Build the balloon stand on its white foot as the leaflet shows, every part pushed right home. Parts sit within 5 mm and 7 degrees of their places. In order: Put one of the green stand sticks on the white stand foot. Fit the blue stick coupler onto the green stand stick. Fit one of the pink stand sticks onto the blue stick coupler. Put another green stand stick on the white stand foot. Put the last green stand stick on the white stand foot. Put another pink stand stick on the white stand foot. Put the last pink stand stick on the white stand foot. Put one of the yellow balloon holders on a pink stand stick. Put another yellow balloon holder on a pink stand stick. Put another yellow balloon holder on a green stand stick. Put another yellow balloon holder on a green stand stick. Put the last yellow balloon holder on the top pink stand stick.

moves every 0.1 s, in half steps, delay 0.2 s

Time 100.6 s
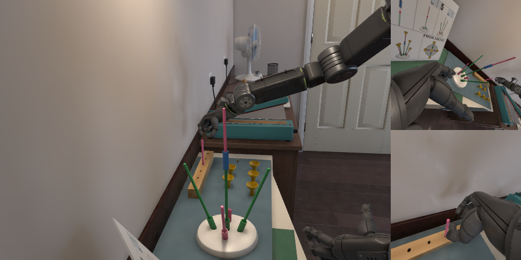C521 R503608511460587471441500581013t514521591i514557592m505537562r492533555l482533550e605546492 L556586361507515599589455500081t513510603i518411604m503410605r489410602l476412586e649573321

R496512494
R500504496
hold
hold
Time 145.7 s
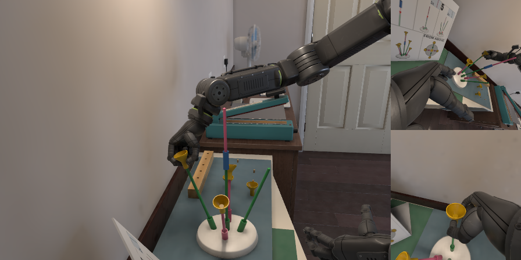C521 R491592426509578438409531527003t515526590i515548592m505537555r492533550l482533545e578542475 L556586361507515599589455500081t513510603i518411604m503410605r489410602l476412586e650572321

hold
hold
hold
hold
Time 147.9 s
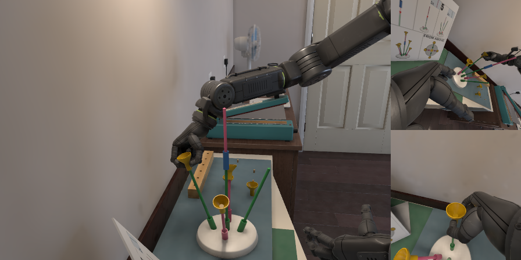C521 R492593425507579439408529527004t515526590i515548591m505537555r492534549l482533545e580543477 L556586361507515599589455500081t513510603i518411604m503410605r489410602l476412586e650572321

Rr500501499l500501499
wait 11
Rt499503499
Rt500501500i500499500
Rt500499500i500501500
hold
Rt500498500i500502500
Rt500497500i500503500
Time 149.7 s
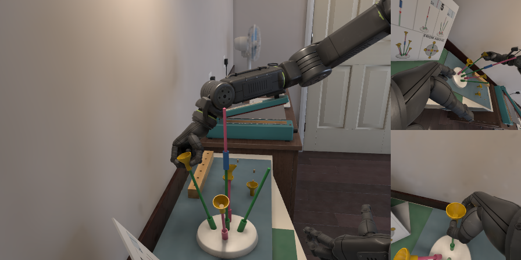C521 R492593425507579439408529527005t515526590i515548592m505538554r492535548l482534544e580543477 L556586361507515599589455500081t513510603i518411604m503410605r489410602l476412586e650572321

Rt499494500i499507500m500500501r500500501l500500501
Rt498491501i498512500m500499504r500500503l500499503
Rt499494501m500500505r500499503
Rt499498500m500500505
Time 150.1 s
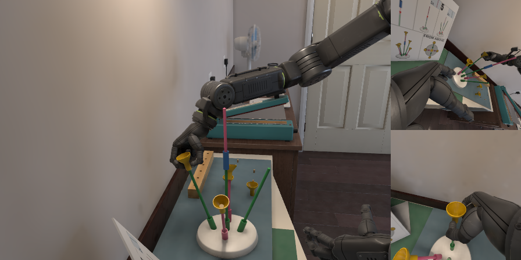C521 R492593425507579439408529527010t515522590i515552592m505538554r492535548l482534544e580543477 L556586361507515599589455500081t513510603i518411604m503410605r489410602l476412586e650572321

R502496502m500500504r500500502l500500501
R503488514m500499503r500500502l500500501
R505478532l500500501
R508472550500502502500r500500502l500500501
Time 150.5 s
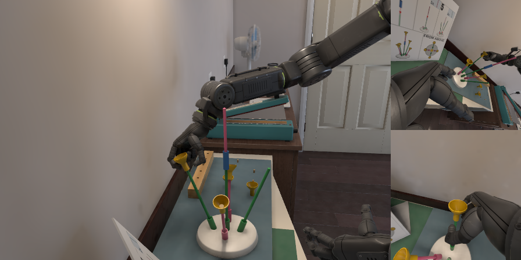C521 R492593425507579439408529527020t514517591i514562592m505537560r492534551l482533547e580543477 L556586361507515599589455500081t513510603i518411604m503410605r489410602l476412586e650572321

R511472561500504502500m500500501r500499503l501499503
R518482575502508504500
R525494584502512506500
R534508596505516508500
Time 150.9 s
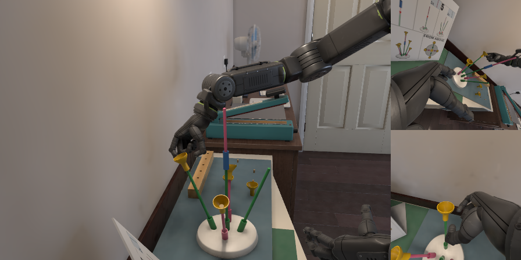C521 R493589433506579439409529529019t514517590i514562592m505536562r492534554l482533548e582540482 L556586361507515599589455500081t513510603i518411604m503410605r489410602l476412586e650572321

R540516601505520510500
R549526602505522510500
R554532600505522510500
R558540594505522510500
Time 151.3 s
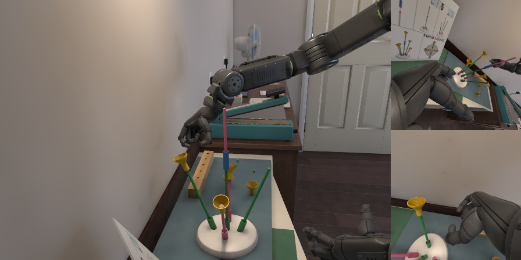C521 R499590452495581441411523540020t514517590i514562592m505536563r492533556l482532550e595536495 L556586361507515599589455500081t513510603i518411604m503410605r489410602l476412586e650572321

R559548587507522509500
R563556579507524509500
R566564573507524509500
R566572565505526510500
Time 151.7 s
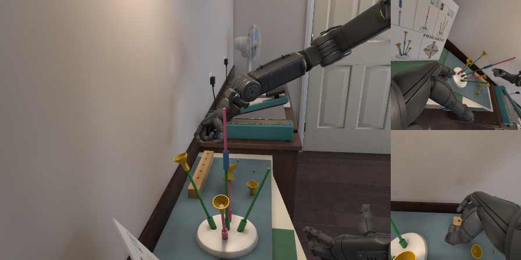C521 R507597468483582445416517551020t513517590i514562592m505536563r492533556l482532550e604534501 L556586361507515599589455500081t513510603i518411604m503410605r489410602l476412586e649572321

R563580557505526510500
R560588549507528511500
R556594542509528511500
R547596532507528511500
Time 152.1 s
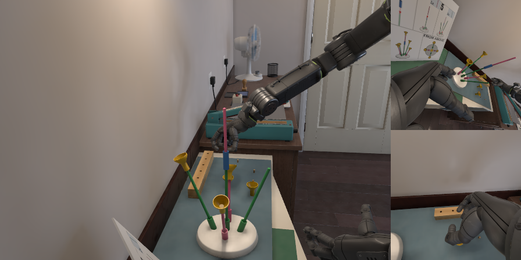C521 R518609481470582451424510564020t513517590i514562592m505536563r492533556l482532550e616538501 L556586361507515599589455500081t513510603i518411604m503410605r489410602l476412586e649572321

R538594521507528509500
R525578510507524507500
R514558501504518506500
R506534496
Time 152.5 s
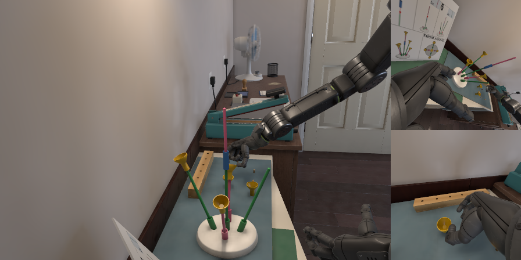C521 R526626488457581460435503576020t513517590i514562592m505536563r492533556l482532550e626554488 L556586361507515599589455500081t513510603i518411604m503410605r489410602l476412586e649572321

hold
R500504498502502500500
hold
hold
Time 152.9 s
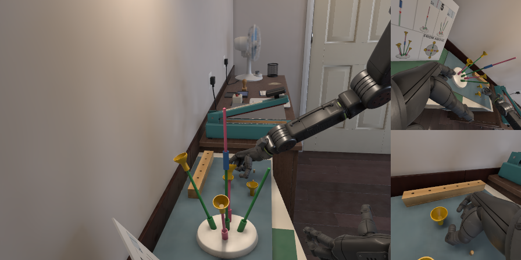C521 R528634488452581465441500580020t513517590i514562592m505536563r492533556l482532550e627562479 L556586361507515599589455500081t513510603i518411604m503410605r489410602l476412586e649572321

hold
hold
R502496498
R502496496
hold
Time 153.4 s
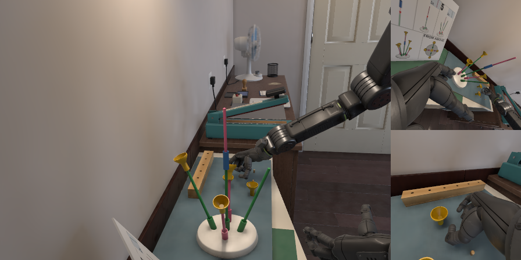C521 R528634488452581466441500581020t513517590i514562592m505536563r492533556l482532550e627562478 L556586361507515599589455500081t513510603i518411604m503410605r489410602l476412586e649572321

hold
hold
R489510491
R479520484
R472524478
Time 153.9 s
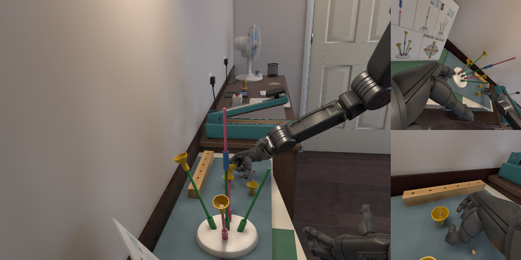C521 R528634488452581466441500581020t513517590i514562592m505536563r492533556l482532550e627562478 L556586361507515599589455500081t513510603i518411604m503410605r489410602l476412586e649572321

R474522478
R478516482
R483514485
hold
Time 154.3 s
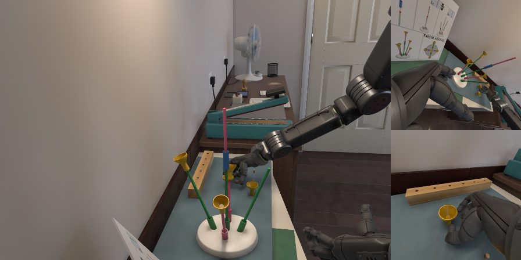C521 R523638485452581466441500581020t513517590i514562592m505536563r492533556l482532550e621564474 L556586361507515599589455500081t513510603i518411604m503410605r489410602l476412586e649572321

hold
hold
R502498498
hold
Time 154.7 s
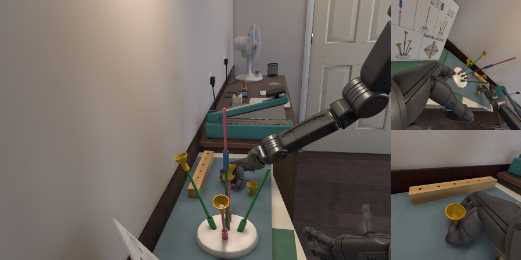C521 R521640483452581466441500581020t513517590i514562592m505536563r492533556l482532550e618565471 L556586361507515599589455500081t513510603i518411604m503410605r489410602l476412586e649572321

Rt500503500i500497500
Rt501505500i501495500
Ri501495500
Ri501495500
Ri500495500
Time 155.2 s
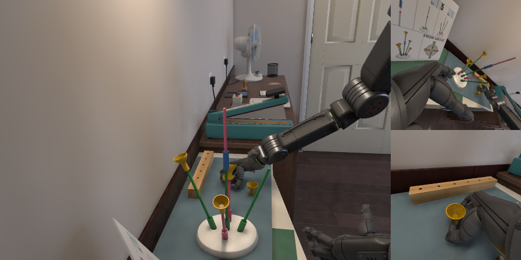C521 R521640483452581466441500581014t514521590i514558592m505536563r492533556l482532550e618565471 L556586361507515599589455500081t513510603i518411604m503410605r489410602l476412586e649572321

Rt500501500i500495500
Rt500502500i500495500
Rt500503500i501495500
Rt500504500i501495500
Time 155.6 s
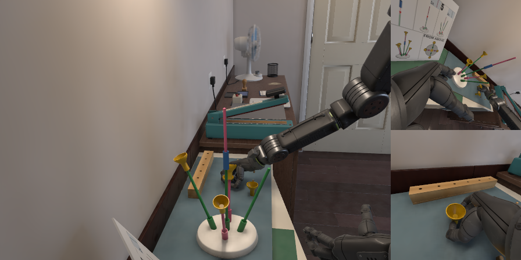C521 R521640483452581466441500581009t514523591i515552592m505536563r492533556l482532550e618565471 L556586361507515599589455500081t513510603i518411604m503410605r489410602l476412586e649572321

Rt500504500i501495500
Rt500502500
Rt500501499i500498498m500500499r500500499l500500499
Rt500503498i500496497m500500497r500500498l500500498
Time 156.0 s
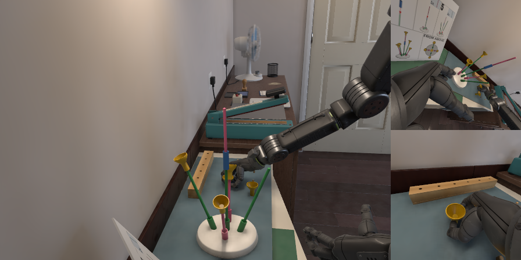C521 R521640483452581466441500581004t514526591i516548593m505536563r492533556l482532550e618565471 L556586361507515599589455500081t513510603i518411604m503410605r489410602l476412586e649572321

Rr500500497
R502496500t501505498i501495498m500500497l501500498
R502480500m500500497r500500497l501500498e508490519
R502464500e517486531
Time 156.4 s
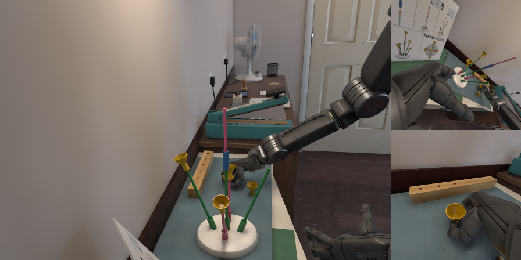C521 R521640483452581466441500581004t514526590i515548591m505537560r492533553l482532548e618565471 L556586361507515599589455500081t513510603i518411604m503410605r489410602l476412586e649572321

R502454498m500500497r500500498l500500498e521484532
R502456498e518488527
R502470498m500500498r500501498l500501498
hold
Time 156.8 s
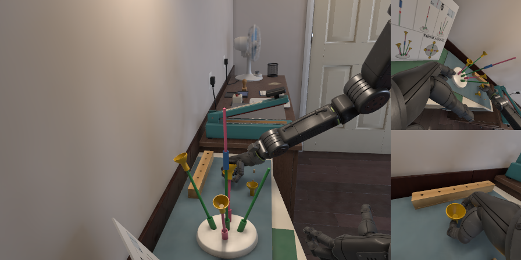C521 R521634483452581466441499581004t515526590i516547592m505537557r492533551l483533546e621564475 L556586361507515599589455500081t513510603i518411604m503410605r489410602l476412586e649572321

hold
Rm500501499r499501499l500501499
hold
hold
R502498500
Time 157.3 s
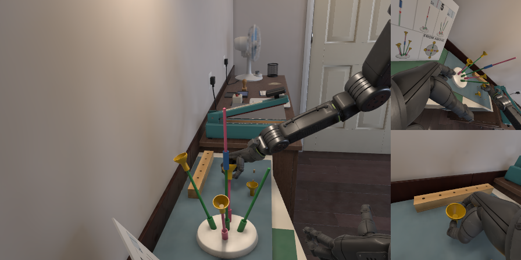C521 R521632483452581466441500581004t515526590i516547592m505537555r492535549l482534544e622563477 L556586361507515599589455500081t513510603i518411604m503410605r489410602l476412586e649572321

R502498502
hold
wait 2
R511484485500496502500
R520466470502492506500
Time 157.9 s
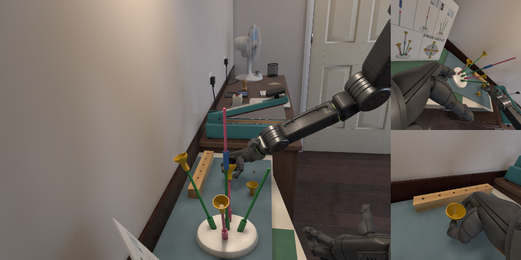C521 R521632483452581466441500581004t515526590i516547592m505538554r491535549l482534544e622562477 L556586361507515599589455500081t513510603i518411604m503410605r489410602l476412586e649572321

R530446449503486510500
R534432431503484512500
R535424419503484512500
R535420411503486512500
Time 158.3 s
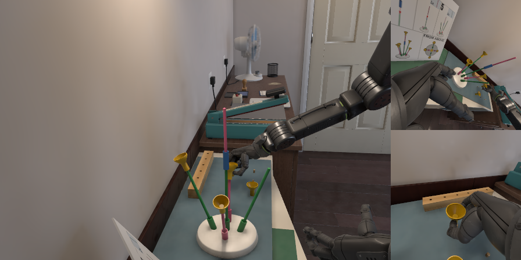C521 R524626478452580464437496577004t515526590i516547592m505538554r491535549l482534544e628562478 L556586361507515599589455500081t513510603i518411604m503410605r489410602l476412586e649572321

R534420407503486512500e553498492
R532420407503488512500
R530422405503488510500
R528422403503490510500
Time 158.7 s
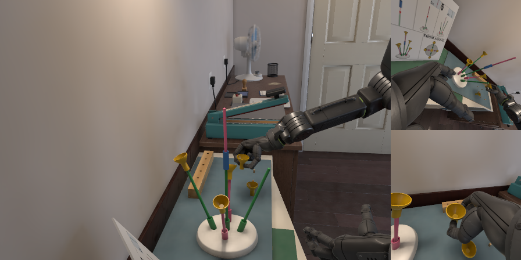C521 R530611462450578462431490571004t515526590i516547592m505538554r491535549l482534544e639562477 L556586361507515599589455500081t513510603i518411604m503410605r489410602l476412586e649572321

R528422401501490512500
R528424401501490512500e525510464
R528426399503492512500e521512460
R526428398503492514500
